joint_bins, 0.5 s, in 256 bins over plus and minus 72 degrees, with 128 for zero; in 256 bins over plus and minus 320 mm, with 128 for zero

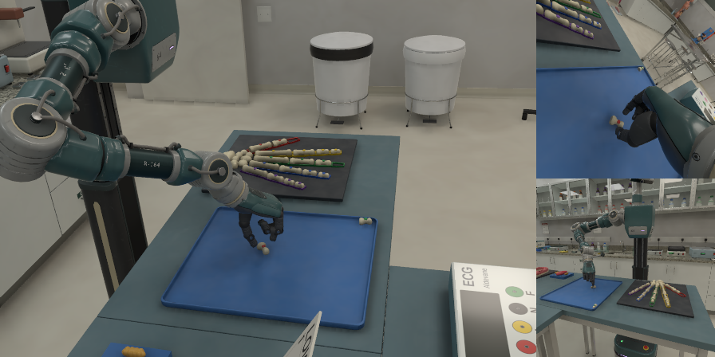R joints 23 77 -65 123 39 -30 25, 372 -209 38, -1 1 -100, 79 61 0, 15, tips 15 26 124, 15 68 125, 6 43 74, -10 40 66, -21 39 60. Torso joints 824. Base. Camera 651 -1130 687, -24 85 -47, 97 24 -6

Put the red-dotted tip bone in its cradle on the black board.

125 124 127 123 123 130 129 13 128 130 128 128 125 128 128 128 128 128 128 128 128 128 128 128 128 128 128
